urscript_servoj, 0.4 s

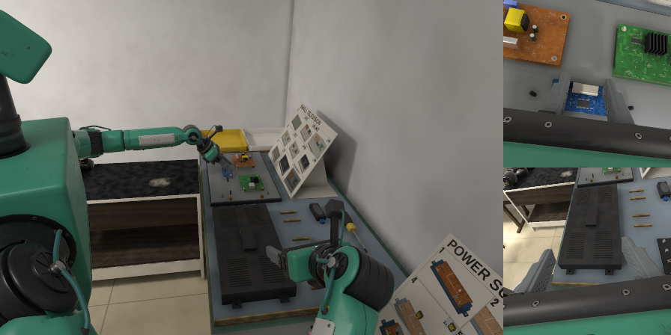R joints 33 50 -16 117 -71 75 -38, 508 -192 251, 9 89 -45, 99 -11 -2, 85. L joints 25 67 -26 88 -103 45 -11, 669 544 66, 68 -19 -71, -27 -96 0, 42. Torso joints 650. Base. Camera 201 -616 684, 40 80 -45, 90 -43 3
servoj([0.5677, 0.8669, -0.2750, 2.0459, -1.2385, 1.3129, -0.6630]) # right
rq_move(58) # right
servoj([0.4441, 1.1736, -0.4612, 1.5353, -1.8002, 0.7932, -0.1854]) # left
rq_move(158) # left
set_torso([0.650])
set_base([0.000, 0.000, 0.0000])

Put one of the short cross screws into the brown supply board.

servoj([0.9208, 0.6760, -0.6630, 1.8195, -1.6174, 1.5171, -0.4988]) # right
rq_move(107) # right
servoj([0.4789, 1.2005, -0.4485, 1.5637, -1.7871, 0.8441, -0.1614]) # left
set_base([0.000, 0.000, -0.0005])
